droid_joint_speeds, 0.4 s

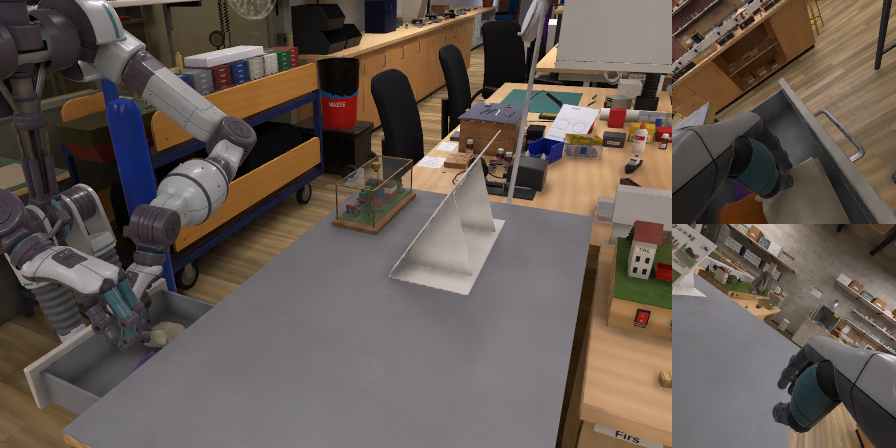R joints 68 76 -82 113 28 -38 64, 658 -397 998, 26 1 -97, 96 6 26, 24, tips 21 36 153, 30 80 155, 6 80 154. L joints 57 17 -86 96 58 -59 -13, 447 -192 792, 0 16 -99, 2 99 16, 0, tips 22 -46 154, 29 -67 154, 6 -65 155. Torso joints 568. Base. Camera 1278 -839 1506, -41 80 -44, 90 44 -3

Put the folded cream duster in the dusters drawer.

[0.00, 0.00, 0.00, 0.00, 0.00, 0.00, 0.00, 0.80, 0.000, 0.000, 0.000, 0.000, 0.000, 0.000, 0.000, 0.000, 0.000, -0.03, -0.09, -0.03, -0.13, -0.02, 0.01, -0.02, 1.00, 0.000, 0.000, 0.000, 0.000, 0.000, 0.000, 0.000, 0.000, 0.000, 0.000, 0.000, 0.000, 0.000]
